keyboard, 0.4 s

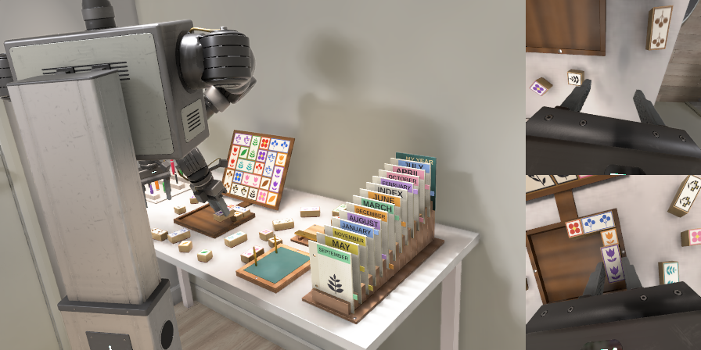R -194 590 1369, 30 92 25, 72 -4 -69, 30. L -419 570 1465, 0 100 0, -81 0 -59, 76. Base. Camera 1452, -4 33 94, 99 11 0

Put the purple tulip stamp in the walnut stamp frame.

R> d2 f22 w1 x8
